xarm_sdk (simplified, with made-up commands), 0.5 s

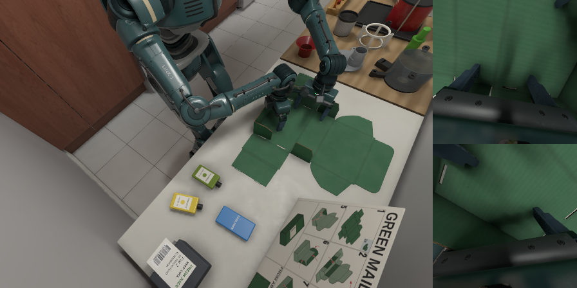R 431 -18 15, 1 1 -100, 77 -64 0, 110. L 533 78 16, 0 -13 -99, -100 -1 0, 96. Base. Camera 599 -526 710, -35 35 -87, 79 61 -8
right.set_servo_cartesian([431.3, -18.0, 15.2, 179.8, -0.8, 50.3])
right.set_gripper_position(850)
left.set_servo_cartesian([532.9, 78.3, 15.8, -179.9, -7.6, -89.4])
left.set_gripper_position(746)
base.move(0.0, 0.0, 0.0)

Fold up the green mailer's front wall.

right.set_servo_cartesian([433.5, -18.2, 1.3, 179.8, -0.4, 50.1])
left.set_servo_cartesian([529.6, 77.7, 2.4, -180.0, -7.4, -89.4])
left.set_gripper_position(772)
